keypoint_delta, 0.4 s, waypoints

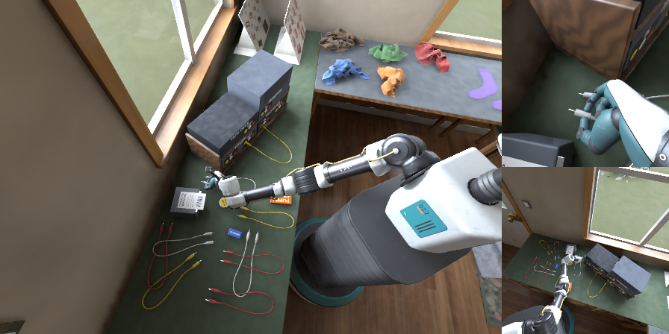R -181 1028 460, -68 72 -13, 19 35 92, 1, tips 17 35 105, 19 57 107, 7 45 63, -10 43 56, -22 42 51. Base. Camera 1054, 3 88 48, 100 -3 0

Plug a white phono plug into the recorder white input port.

R504479498478477514482481500t501503499i501496498m500500501r500500500l501499500 B500500500
